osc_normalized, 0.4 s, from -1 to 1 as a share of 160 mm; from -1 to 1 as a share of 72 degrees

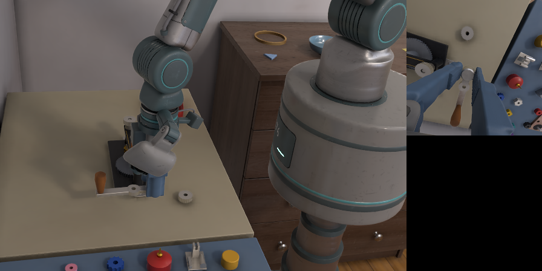R 471 241 67, 0 1 -100, -15 99 1, 25. Base. Camera 523 991 652, -15 -84 -52, -99 11 10

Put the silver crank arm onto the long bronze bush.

[-0.006, -0.536, 0.271, 0.000, 0.000, 0.000, 0.71, 0.000, 0.000, 0.000]
